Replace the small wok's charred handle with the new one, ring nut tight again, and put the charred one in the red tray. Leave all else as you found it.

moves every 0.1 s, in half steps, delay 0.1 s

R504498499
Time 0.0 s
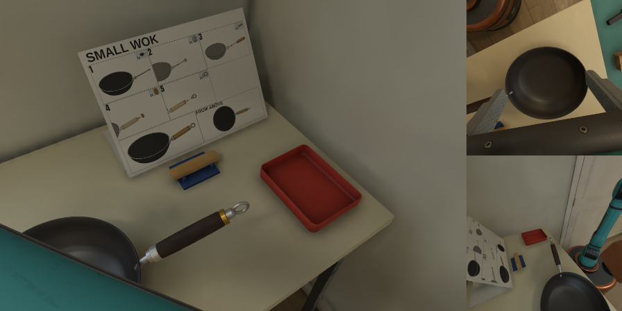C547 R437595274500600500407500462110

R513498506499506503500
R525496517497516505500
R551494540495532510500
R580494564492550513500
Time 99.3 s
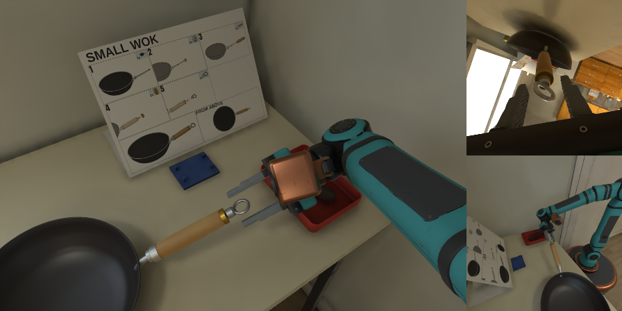C547 R505628332412534465548559436046

hold
hold
R501498497500500500460
R501498497500500500460
R501498497500500500462
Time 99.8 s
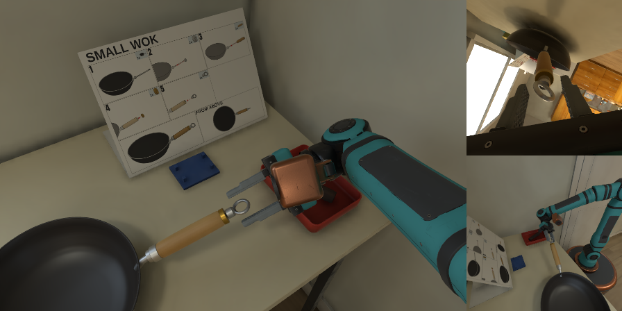C547 R505628332413534465549559436027

hold
hold
hold
R499498498494504496500
R499498498461516484500
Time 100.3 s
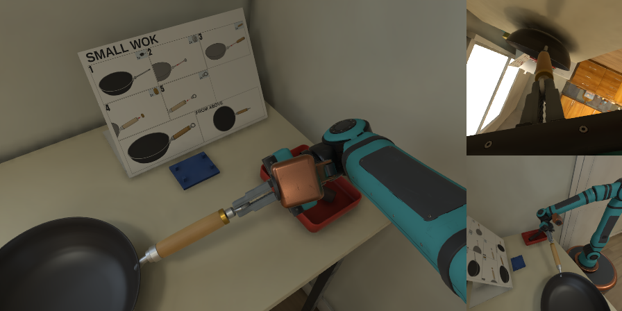C547 R505628332412533465548559436005

R499498498424530468500
R499498498396540459500
R499498498388544455500
R499498498386544454500
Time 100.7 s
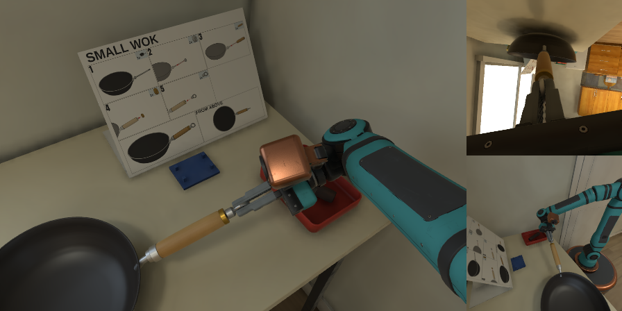C547 R505628332412533465541515410005

R499498498386544454500
R499498498386544454500
R499498498385544452500
R501498496383542452500
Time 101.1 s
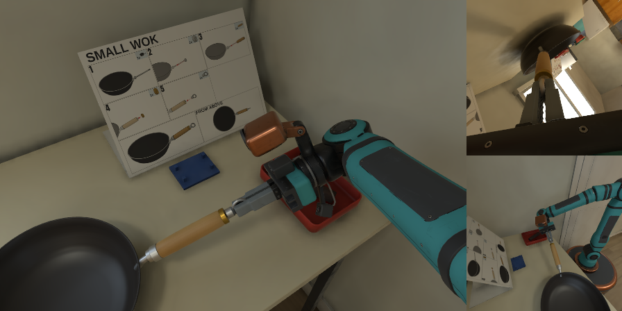C547 R505628332412533466511444418005

R501498496384542454500
R501498496384542454500
R499498496384542454500
R499498498384542454500
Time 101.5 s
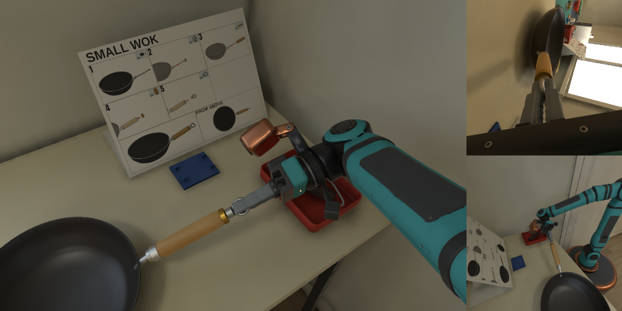C547 R505628332412534466473407476006

R499498498384542454500
R499498498384542454500
R499498496384544454500
R499498496384544454500
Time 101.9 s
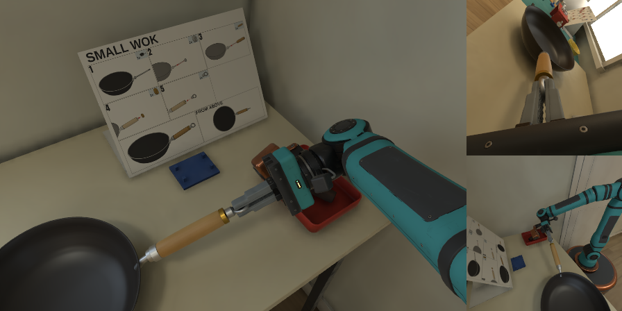C547 R505628332412534466453427549005

R501498496384544454500
R499498498384542456500
R499498498384542456500
R499498498384542456500
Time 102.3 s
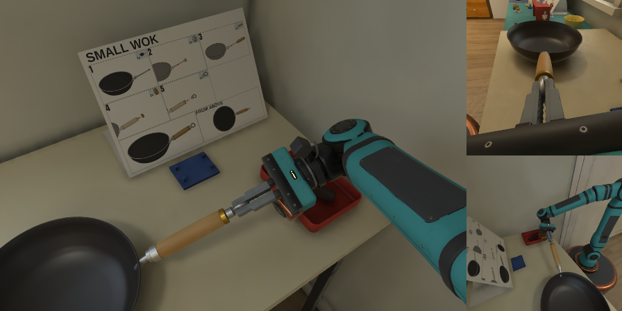C547 R505628332412534466461492592005

R499498496384544454500
R499498496384544454500
R499498496384544454500
R499500498384542456500
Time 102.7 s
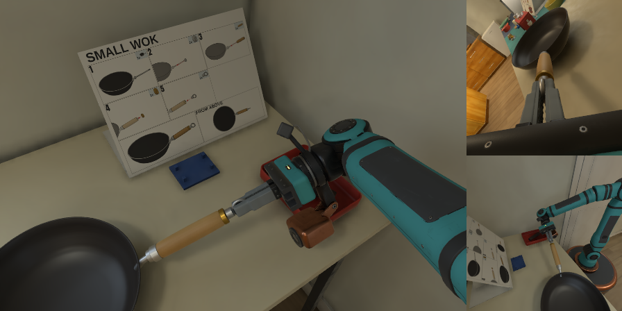C547 R505628332412534466494562578005

R499498498384542456500
R499498498384542454500
R499498496389540457500
R501498496423528471500
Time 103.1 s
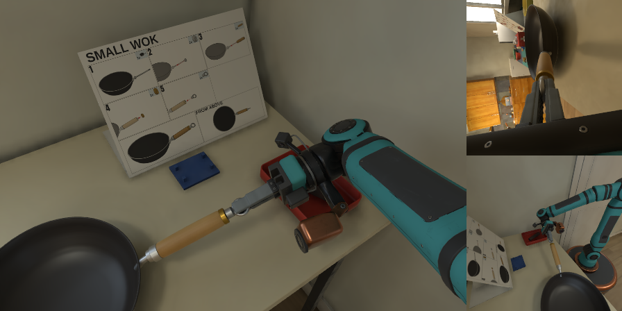C547 R505628332412534466530594517005

R501498496461514485540
R501498496488504496540
R499498498497500499528
hold
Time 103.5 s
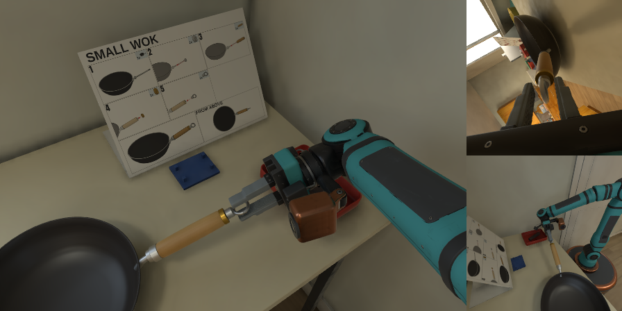C547 R505628332412534466540591490046

R499498498508496504500
R499498498539484516500
R499498498578470531500
R499498498604460541500
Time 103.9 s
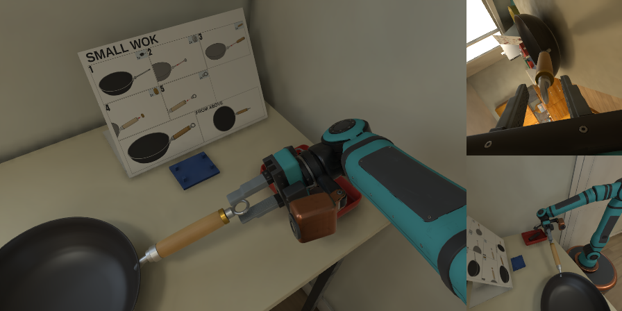C547 R505628332412534465535594503046

R501498497614456544500
R501498497616456544500
R501498497616456544500
R499498498616456546500
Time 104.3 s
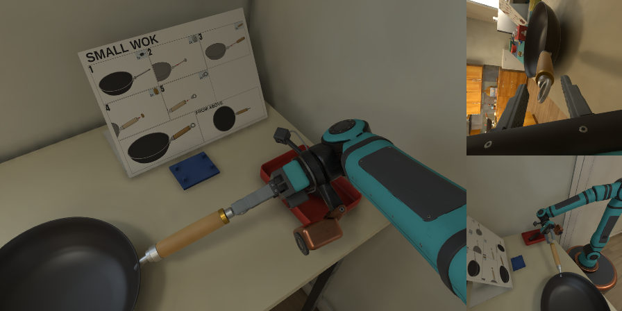C547 R505628332412534465501573568046

R499498498616456546500
R499498498616456546500
R499498498616456544500
R499498498616456544500
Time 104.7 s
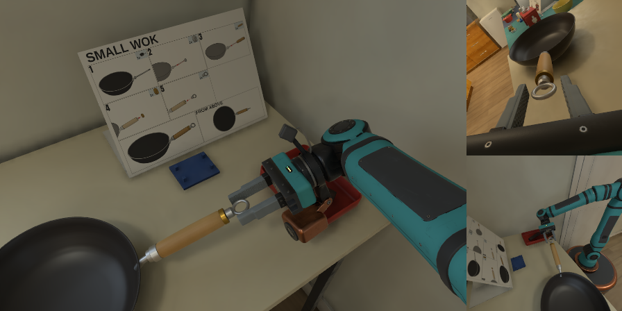C547 R505628332412533465466508594046

R499498498616456546500
R501498497616456546500
R501498497616456546500
R501498497616456546500
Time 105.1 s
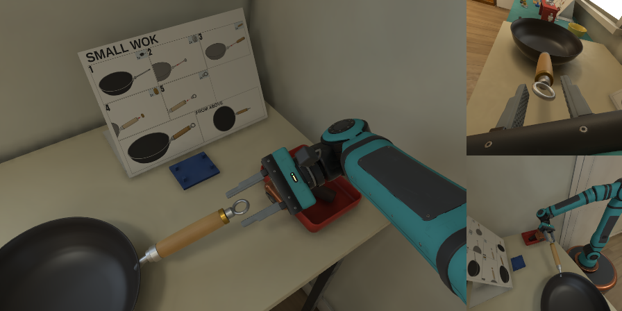C547 R505628332413534465451438562046

R499498498616456546500
R499498498616456546500
R499498498616456546500
R501498497616456546500
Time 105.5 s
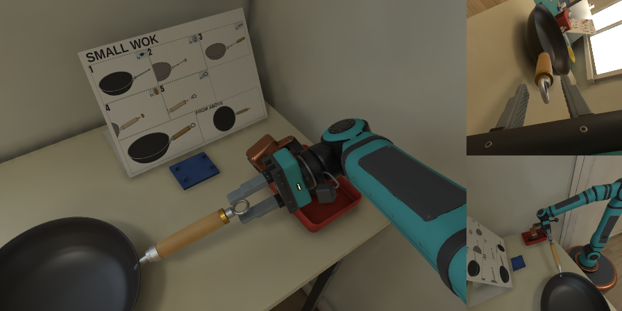C547 R505628332413534465467406492046

R501498497614456546500
R501498497614456546500
R499498498614454546500
R499498498616454546500
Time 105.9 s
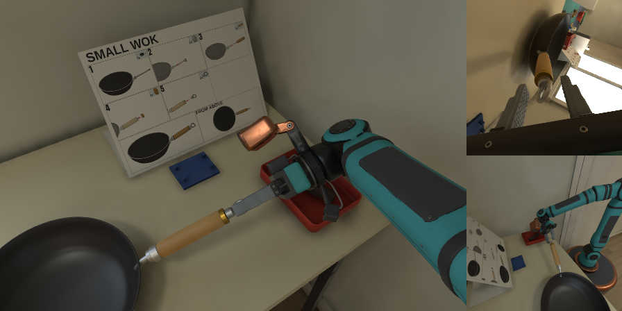C547 R505628332412534465502432427046

R499498498616456546500
R499498498616456546500
R499498498616456544500
R499498498616454544500
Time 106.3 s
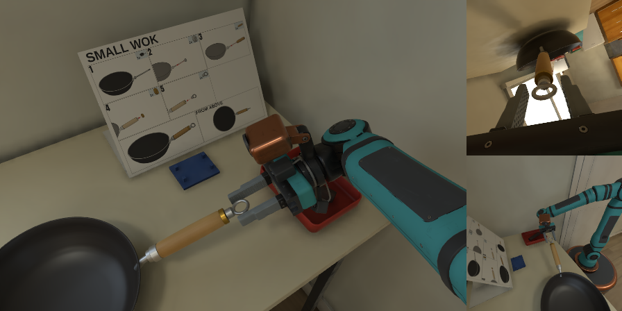C547 R505628332412534466536500407046

R499498498609458542500
R501498497575470530500
R501498497539484516500
hold
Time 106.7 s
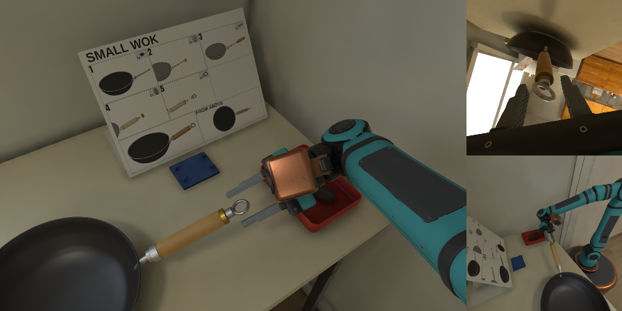C547 R505628332412534466548557434046

hold
hold
R500498500
R500498500499502498460
R500498500499502498460
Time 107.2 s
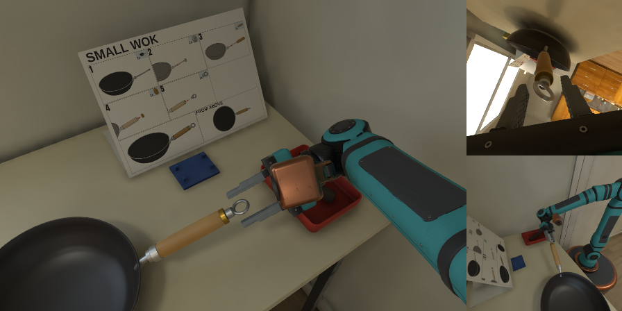C547 R505628332412534465548560436045

R499496498500500500460
R499496498500500500477
hold
hold
R499498498495502497500
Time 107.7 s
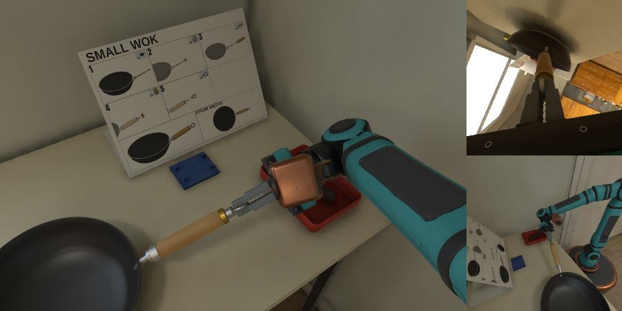C547 R505628332412534466548559436005

R499498498461514485500
R499498498425530470500
R499498498398540460500
R499498498389544457500
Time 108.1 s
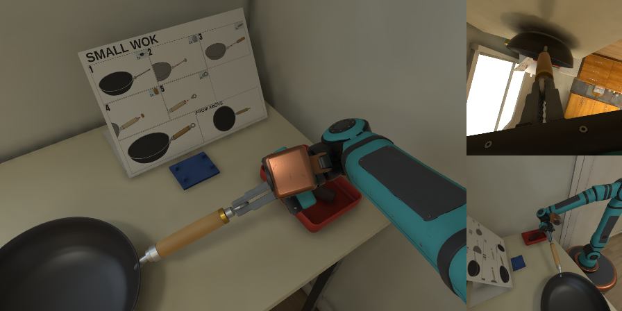C547 R505628332413534466545533417005

R499498496386544456500
R499498496386544456500
R499498496386544456500
R499498496386544456500
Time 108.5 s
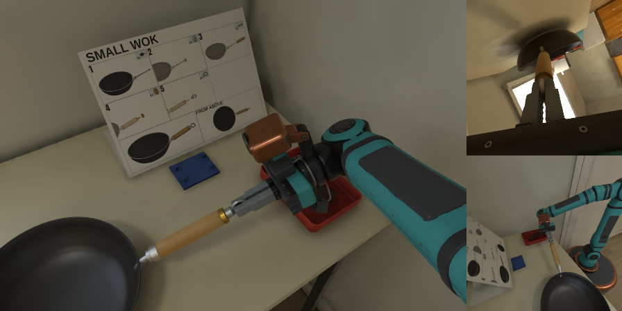C547 R505628332412534466520461410005

R499498498386544456500
R499498498386544456500
R499498498386544456500
R499498496386544456500
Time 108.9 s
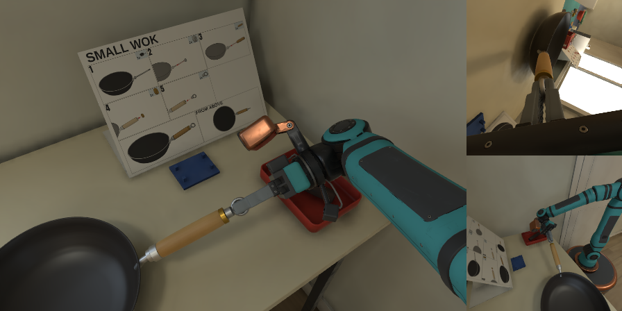C547 R505628332412534466483412456005

R499498496386544456500
R499498496386542456500
R499498498386542456500
R499498498386542456500
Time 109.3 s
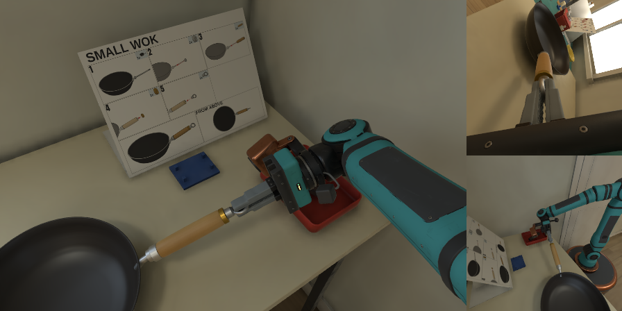C547 R505628332412534466456415528005

R499498496386542456500
R499498496389542457500
R499498496403536463500
R499498498420530470500
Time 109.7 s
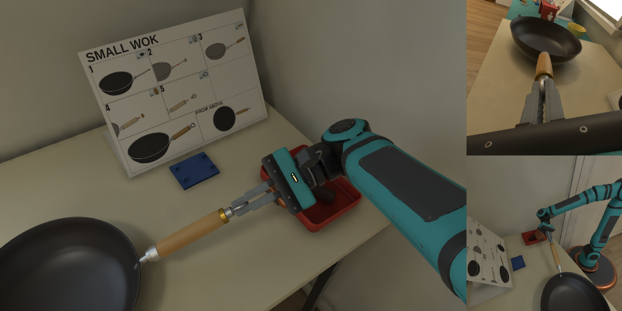C547 R505628332412534466455467583005

R499498498433526476500
R499498498437524477500
R499498498437524477500
R499498498442522477500
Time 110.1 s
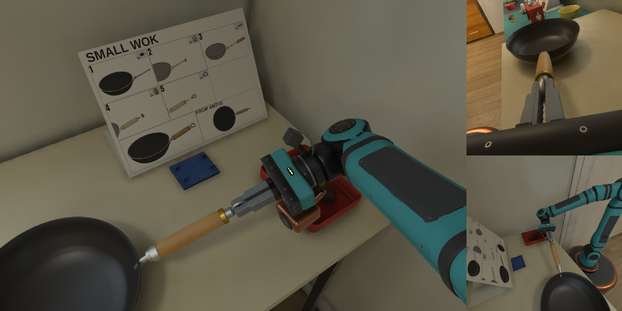C547 R505628332412534466467510594006

R499498498459516484500
hold
hold
hold
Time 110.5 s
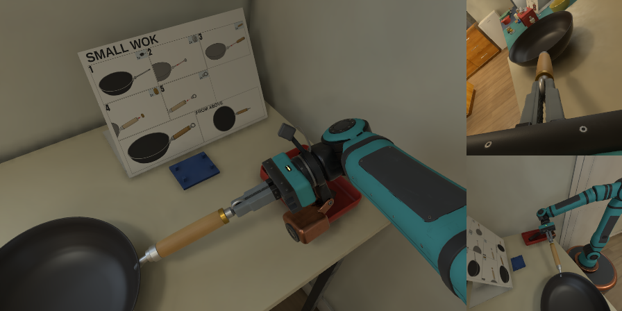C547 R505628332412534466477532592006

hold
R499498498496500499540
hold
hold
hold
